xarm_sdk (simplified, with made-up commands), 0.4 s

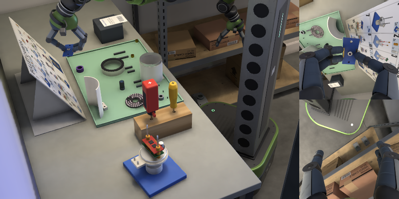R 117 -245 656, 6 15 -99, 91 40 11, 126, tips 0 -75 146, 12 74 147, -12 74 147. L 357 737 1122, 0 0 -100, 86 52 0, 24, tips 0 20 129, 12 -20 131, -12 -20 131. Base. Camera -521 1659 1902, 41 -66 -63, -87 -49 -4
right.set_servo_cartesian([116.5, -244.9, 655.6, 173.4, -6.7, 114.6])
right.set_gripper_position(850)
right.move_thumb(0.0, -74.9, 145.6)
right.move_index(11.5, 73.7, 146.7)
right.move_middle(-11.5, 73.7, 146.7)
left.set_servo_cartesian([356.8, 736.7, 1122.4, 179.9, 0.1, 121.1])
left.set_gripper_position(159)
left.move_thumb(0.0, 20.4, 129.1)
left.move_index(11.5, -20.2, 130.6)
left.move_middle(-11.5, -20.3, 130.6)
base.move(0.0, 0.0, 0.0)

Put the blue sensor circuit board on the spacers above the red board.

right.set_servo_cartesian([115.7, -244.6, 655.8, 173.3, -6.7, 114.6])
right.move_index(11.5, 73.6, 146.8)
right.move_middle(-11.5, 73.6, 146.8)
left.set_servo_cartesian([355.1, 736.3, 1123.3, 179.9, 0.2, 121.1])
left.set_gripper_position(59)
left.move_thumb(0.0, 17.7, 127.6)
left.move_index(11.5, -17.6, 129.6)
left.move_middle(-11.5, -17.8, 129.6)
base.move(0.0, 22.8, 8.1)
